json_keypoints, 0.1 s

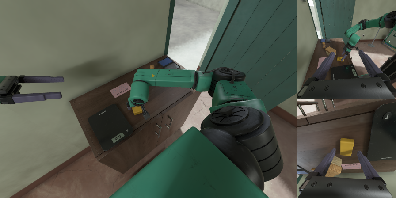R 434 -209 858, 36 -10 -93, 26 97 0, 72. L 484 27 1130, -27 -91 -30, -95 22 20, 80. Camera 112 -45 1415, 47 -36 -81, -61 -80 0
{"right": {"points": [390.9, -197.2, 968.9, 422.0, -253.6, 857.7, 446.1, -164.8, 857.5]}, "left": {"points": [516.8, 136.2, 1165.9, 436.1, 37.7, 1139.5, 531.6, 15.5, 1119.8]}}

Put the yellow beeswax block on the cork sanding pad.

{"right": {"points": [393.2, -198.7, 964.1, 424.3, -254.9, 852.8, 448.6, -166.2, 852.8]}, "left": {"points": [516.6, 136.4, 1165.8, 436.0, 37.9, 1139.5, 531.5, 15.7, 1119.9]}}
